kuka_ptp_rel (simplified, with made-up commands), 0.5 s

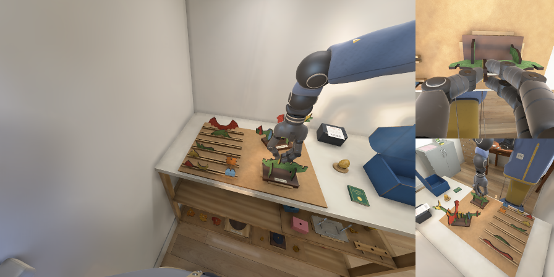R joints 131 31 -127 124 -64 22 -93, 626 -161 132, -1 -6 -100, -3 -100 7, 0, tips 0 -11 175, 15 10 178, -15 11 177. Torso joints 574. Base. Camera 137 20 580, 73 23 -64, 29 -96 0

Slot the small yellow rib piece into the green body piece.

PTP_REL {A1 -0.13, A2 0.04, A3 0.00, A4 0.00, A5 -0.01, A6 -0.12, A7 -0.02}
SET_thumb({thumb_x 0.0, thumb_y -9.8, thumb_z 7.6})
SET_index({index_x 0.0, index_y 8.9, index_z 5.0})
SET_middle({middle_x 0.0, middle_y 8.1, middle_z 5.7})
